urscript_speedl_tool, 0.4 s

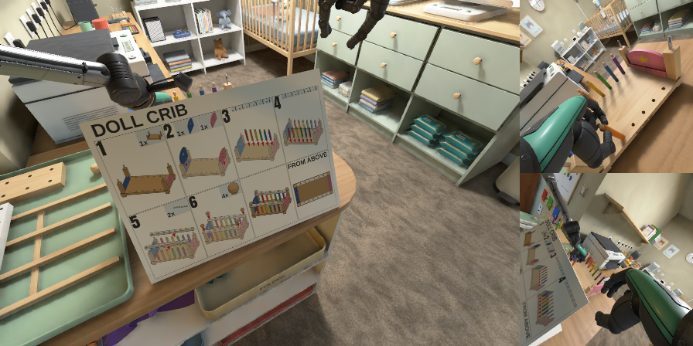R 135 133 469, -27 95 13, -85 -30 44, 34, tips 15 22 124, 24 71 125, 6 71 125, -10 40 66, -21 39 60. L -241 357 515, 1 100 5, 11 5 -99, 3, tips 18 -33 107, 19 -57 108, 7 -45 63, -10 -43 56, -22 -42 51. Base. Head 11 34. Camera 457, -3 71 70, 100 4 0

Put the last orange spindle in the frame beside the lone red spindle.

speedl(in_tool([0.000, 0.000, 0.000, 0.00, 0.00, 0.00]), a=5) # right
rq_move(166) # right
set_thumb([0.000, 0.000, 0.000]) # right
set_index([0.000, 0.000, 0.000]) # right
set_middle([0.000, 0.000, 0.000]) # right
set_ring([0.000, 0.000, 0.000]) # right
set_little([0.000, 0.000, 0.000]) # right
speedl(in_tool([0.000, 0.000, 0.000, 0.00, 0.00, 0.00]), a=5) # left
rq_move(233) # left
set_thumb([0.000, 0.013, 0.004]) # left
set_index([0.000, -0.013, 0.002]) # left
set_middle([0.000, 0.000, 0.000]) # left
set_ring([0.000, 0.000, 0.000]) # left
set_little([-0.001, 0.003, 0.000]) # left
set_base([0.000, 0.000, 0.000])
set_head([0.00, 0.00])
